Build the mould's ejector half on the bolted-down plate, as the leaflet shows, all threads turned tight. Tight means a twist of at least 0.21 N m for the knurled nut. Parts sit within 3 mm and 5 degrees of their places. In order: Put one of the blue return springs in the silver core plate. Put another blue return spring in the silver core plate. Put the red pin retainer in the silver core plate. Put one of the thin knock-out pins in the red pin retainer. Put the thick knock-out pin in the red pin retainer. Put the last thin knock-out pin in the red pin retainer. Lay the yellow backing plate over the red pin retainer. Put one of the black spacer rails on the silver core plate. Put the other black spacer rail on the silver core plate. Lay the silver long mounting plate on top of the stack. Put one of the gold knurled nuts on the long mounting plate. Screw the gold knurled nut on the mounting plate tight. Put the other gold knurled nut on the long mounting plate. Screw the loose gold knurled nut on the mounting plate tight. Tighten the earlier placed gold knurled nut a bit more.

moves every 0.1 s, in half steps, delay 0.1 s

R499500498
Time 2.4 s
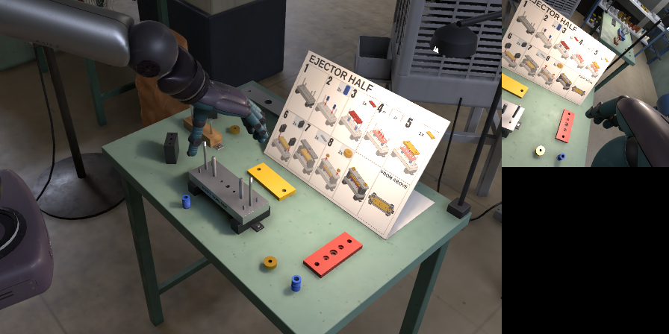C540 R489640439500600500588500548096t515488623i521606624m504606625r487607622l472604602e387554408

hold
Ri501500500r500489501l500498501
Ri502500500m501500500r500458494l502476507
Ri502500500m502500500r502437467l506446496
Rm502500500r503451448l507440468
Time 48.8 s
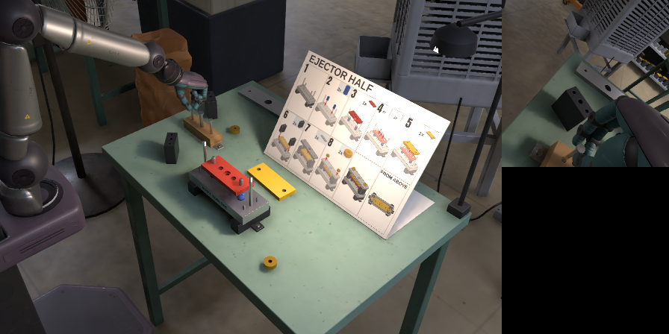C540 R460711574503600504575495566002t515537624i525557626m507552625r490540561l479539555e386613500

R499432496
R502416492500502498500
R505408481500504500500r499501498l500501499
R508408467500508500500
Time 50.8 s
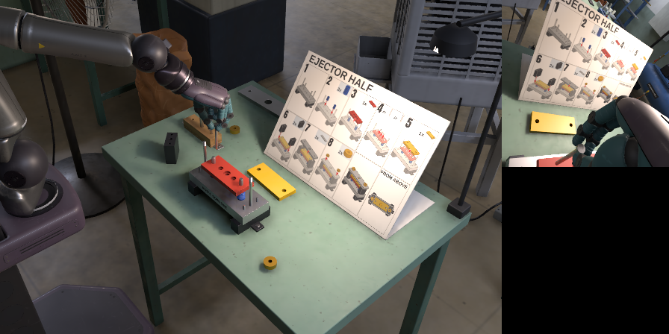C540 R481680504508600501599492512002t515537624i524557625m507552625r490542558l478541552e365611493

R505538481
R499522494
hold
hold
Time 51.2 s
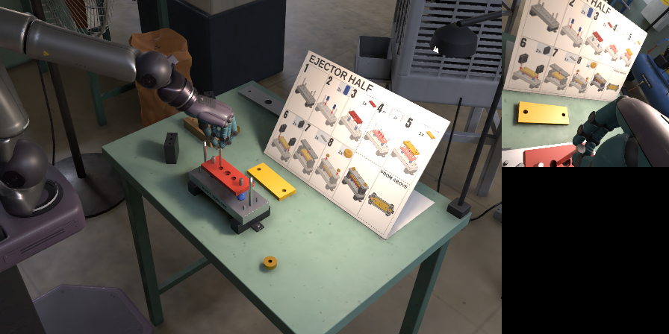C540 R483686499507600501599493507003t515537624i524557626m507552625r490542558l479541552e368611493

hold
hold
Rm500500501
hold
R497502497507498498500
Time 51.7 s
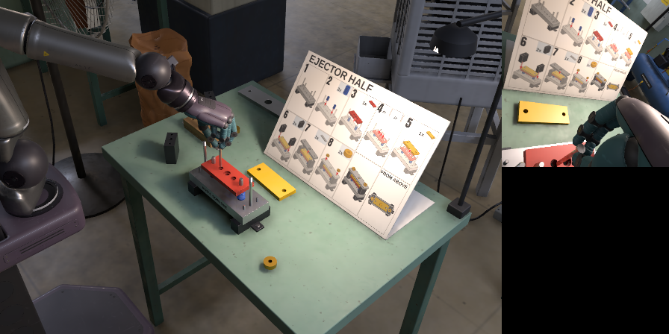C540 R483687499508600501599492507003t515537624i524557626m507552625r490542558l479541552e368611493

R495504495512498495500
hold
hold
hold
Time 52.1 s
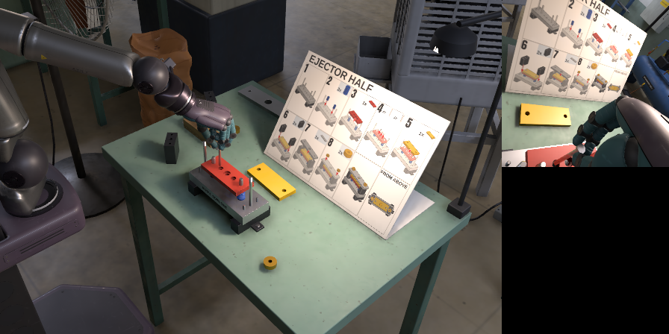C540 R483687498509599505599490507003t515537624i524557626m507553626r490542558l479541552e367611493

hold
hold
R498500500494502499500
R500500502489502495500
R499500504489502495500
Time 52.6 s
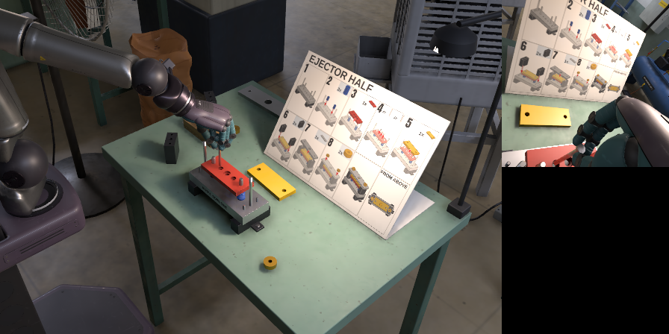C540 R483687498510599505599490507003t515537624i524557626m507553626r490542558l479541552e367611493

hold
Rt501506498m500499499
hold
hold
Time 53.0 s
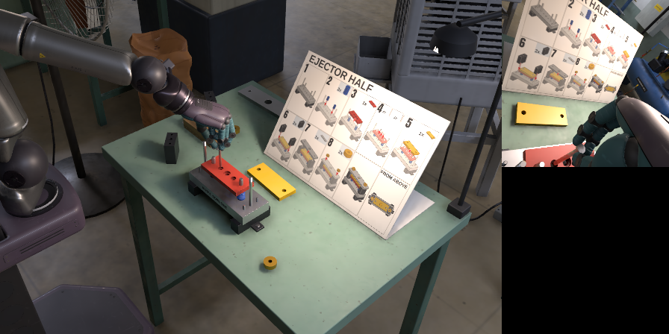C540 R483687498512599500599488507003t515537624i524557626m507552625r490542558l479541552e366611493

hold
R498500500
R498506500
R498510500
R498514500
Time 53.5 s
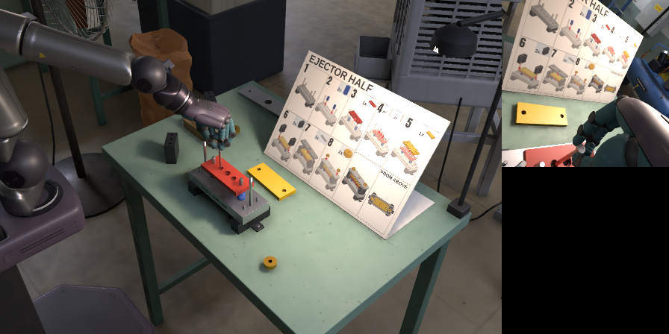C540 R483688499512599500599488507003t515537624i524557626m507552625r490542558l479541552e366611493

R500516500
hold
hold
R499502498
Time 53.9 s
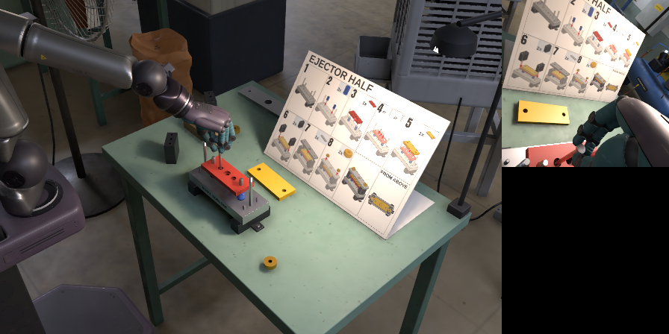C540 R483690499512599500599488507003t515537624i524557626m507552625r490542558l479541552e367611493

hold
hold
hold
R500514500
